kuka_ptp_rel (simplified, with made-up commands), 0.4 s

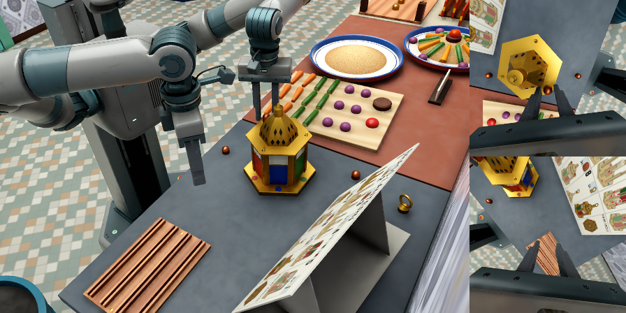R joints 138 31 -120 85 -51 93 -11, 604 -219 240, 0 0 -100, 82 -58 0, 42. L joints 120 29 -96 105 -62 92 14, 529 103 151, 0 0 -100, -87 -49 0, 33. Torso joints 485. Base. Camera 1076 -572 794, -53 52 -67, 75 66 -8

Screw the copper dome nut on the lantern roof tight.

R: PTP_REL {A1 -0.06, A2 0.03, A3 -0.03, A4 0.10, A5 -0.05, A6 -0.11, A7 0.04}
L: PTP_REL {A1 5.04, A2 -0.74, A3 -7.23, A4 0.07, A5 3.43, A6 -5.18, A7 41.56}
L: GRIP(27.5)
SET_torso({t1 1.0})
